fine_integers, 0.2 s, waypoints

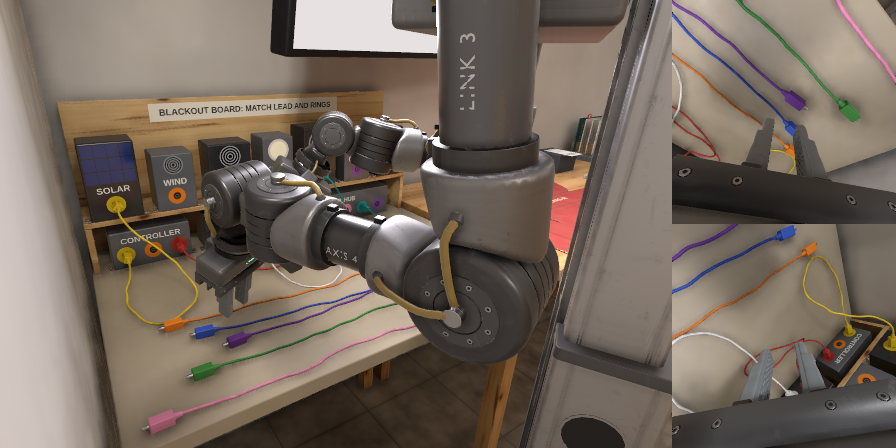R 433 -32 139, 49 27 -83, 60 59 54, 28. L 378 141 79, 28 -16 -95, 5 99 -15, 25. Base. Camera -22 549 437, 44 -81 -38, -88 -48 2
43343,-3212,13871,11011,24766,6625,2783,37840,14110,7869,391,28409,-2249,2479,0,0,0

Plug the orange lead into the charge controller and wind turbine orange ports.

41290,-7772,11871,12827,25253,5406,2783,39395,14397,8369,-1602,28859,-1732,2479,-11,0,2
